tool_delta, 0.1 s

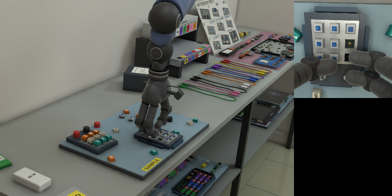R 66 606 1257, 2 100 4, -55 4 -84, 13, tips 0 -19 159, 15 17 161, -15 15 159. Base. Camera 654, 3 37 93, 100 -7 0

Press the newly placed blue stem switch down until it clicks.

R502502510496500500499t500500500i500499499m500502501 B500500500
